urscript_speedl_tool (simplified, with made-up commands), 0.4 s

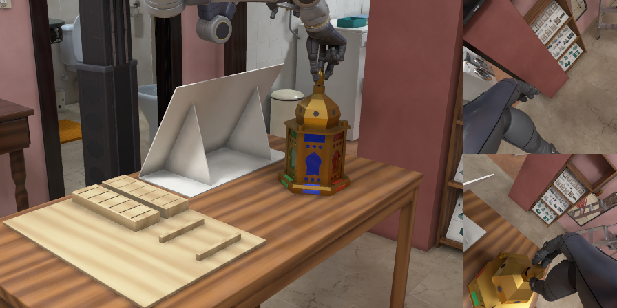R 214 271 1365, 0 100 -1, 59 1 80, 19, tips 14 30 124, 24 64 126, 6 65 125, -9 40 61, -20 39 55. L 196 199 2074, 0 100 0, -85 0 -53, 96, tips 15 12 123, 21 -106 124, 4 -106 125, -13 -107 122, -28 -104 102. Base. Camera 553, 0 33 94, 100 -1 0

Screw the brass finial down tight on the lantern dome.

right: speedl(in_tool([0.003, 0.005, 0.000, -0.01, 0.02, 1.71]), a=5)
right: rq_move(245)
right: set_thumb([0.000, 0.000, 0.000])
right: set_index([0.000, 0.000, 0.000])
right: set_middle([0.000, 0.000, 0.000])
right: set_ring([0.000, 0.000, -0.004])
right: set_little([-0.002, 0.000, -0.005])
left: speedl(in_tool([0.000, 0.000, 0.000, 0.00, 0.00, 0.00]), a=5)
left: rq_move(0)
left: set_thumb([0.000, 0.000, 0.000])
left: set_index([0.000, 0.000, 0.000])
left: set_middle([0.000, 0.000, 0.000])
left: set_ring([0.000, 0.000, 0.000])
left: set_little([0.000, 0.000, 0.000])
set_base([0.000, 0.000, 0.000])
